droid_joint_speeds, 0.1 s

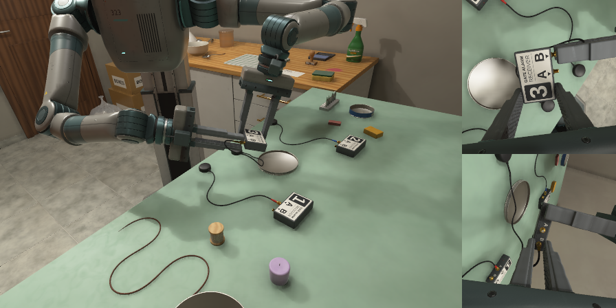R joints 53 -2 -65 78 -86 42 -149, 542 353 113, -13 96 -27, -22 24 95, 15. L joints 68 80 -69 123 -87 76 49, 477 390 103, 11 -27 -96, 12 -95 28, 54. Torso joints 760. Camera 1173 390 486, -84 -7 -54, -5 100 -6

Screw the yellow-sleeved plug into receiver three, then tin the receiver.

[0.00, 0.00, 0.00, 0.00, 0.00, 0.00, 0.00, 0.99, 0.00, 0.00, 0.00, 0.00, 0.00, 0.00, 0.00, 0.69, 0.000]
